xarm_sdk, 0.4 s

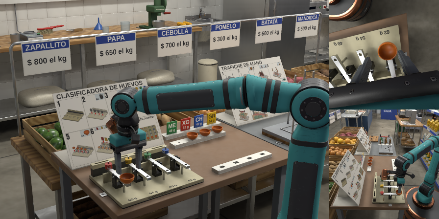R 413 387 111, 0 0 -100, -13 99 0, 62. Camera -842 872 767, 85 -42 -32, -44 -90 0
arm.set_servo_cartesian([412.7, 387.2, 111.3, 179.9, 0.0, -172.3])
arm.set_gripper_position(480)

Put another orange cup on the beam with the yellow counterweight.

arm.set_servo_cartesian([476.8, 302.2, 133.7, 180.2, 0.0, -164.7])
